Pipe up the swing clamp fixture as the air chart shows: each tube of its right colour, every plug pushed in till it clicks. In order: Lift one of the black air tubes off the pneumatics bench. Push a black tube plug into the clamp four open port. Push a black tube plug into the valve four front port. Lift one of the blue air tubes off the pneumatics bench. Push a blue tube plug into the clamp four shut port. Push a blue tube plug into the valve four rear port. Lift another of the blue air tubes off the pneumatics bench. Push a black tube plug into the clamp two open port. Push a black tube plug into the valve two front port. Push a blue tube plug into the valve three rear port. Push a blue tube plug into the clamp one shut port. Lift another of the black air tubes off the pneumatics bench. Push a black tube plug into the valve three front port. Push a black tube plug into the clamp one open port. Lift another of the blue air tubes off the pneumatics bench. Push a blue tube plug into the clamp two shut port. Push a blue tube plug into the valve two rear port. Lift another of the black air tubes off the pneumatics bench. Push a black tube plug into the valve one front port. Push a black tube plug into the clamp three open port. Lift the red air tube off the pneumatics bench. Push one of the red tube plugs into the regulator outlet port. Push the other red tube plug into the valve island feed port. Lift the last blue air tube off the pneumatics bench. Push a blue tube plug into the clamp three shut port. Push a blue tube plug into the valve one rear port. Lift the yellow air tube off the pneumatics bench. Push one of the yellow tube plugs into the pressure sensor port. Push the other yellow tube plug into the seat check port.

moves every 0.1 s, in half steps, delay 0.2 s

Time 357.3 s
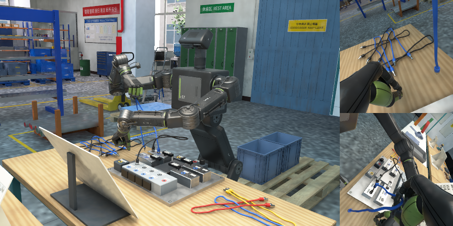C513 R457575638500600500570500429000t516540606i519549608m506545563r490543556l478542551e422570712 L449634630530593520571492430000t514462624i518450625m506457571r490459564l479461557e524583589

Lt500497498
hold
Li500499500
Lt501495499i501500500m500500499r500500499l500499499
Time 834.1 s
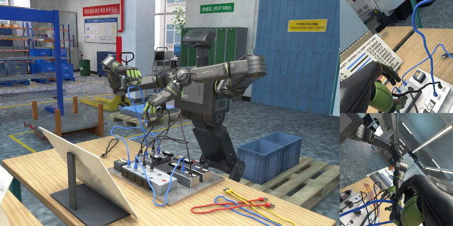C513 R458555624534580451569443456000t517534607i520550608m507545563r490543556l478542551e426569719 L485580583490598515595504531035t515478625i524428625m507428625r490460566l479461559e590525570

R474494462502534501500 L499468403504512500500
R477496459503536499500 L495478402504512500500
R480496458503538499500 L487500405503512497500t499501500
R482498457502538501500 L480522413503510499500e440524489
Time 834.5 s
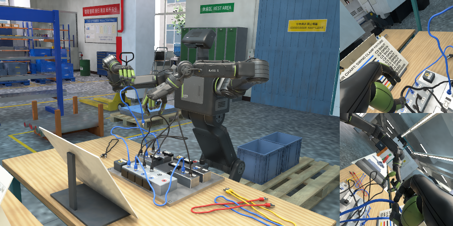C513 R451554615521581446555444438000t517534607i520550608m507545563r490543556l478542551e425565719 L485572563492598520597503523034t516477624i524428625m507428625r490460566l479461559e587531568

R485500456502538501500 L471550437503510499500
R490500455502538501500 L464570460503510499500
R495502453502536501500 L465578480503510499500
R497502452502536501500 L469574490503508499500
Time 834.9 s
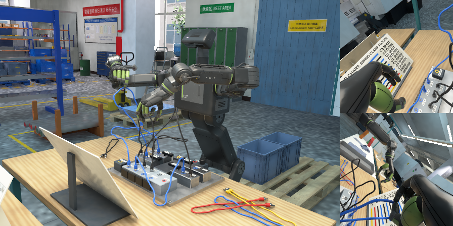C513 R446555605506583444535446424000t517534607i520550608m507545563r490543556l478542551e425559716 L480579547495597525599501514035t515478624i524428625m507428625r490460566l479461559e574538566

R502504451502536501500 L475562497500506500500
R505504453502536501500 L483546500500506500500
R508504452502536501500e512486440 L491524501e475512503
R510506452502534501500
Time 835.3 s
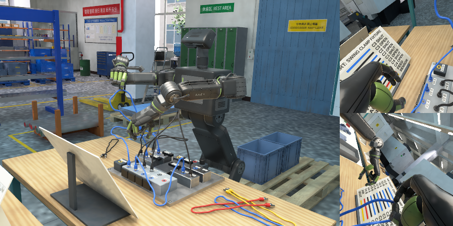C513 R445556593491584446513447416000t517534607i520550608m507545563r490543556l478542551e426555707 L473594544498596527600500508035t515478624i524428625m507428625r490460566l479461559e565546565

R511506455502532501500
R512506458502530501500
R513508460502526501500
R514506463500524500500
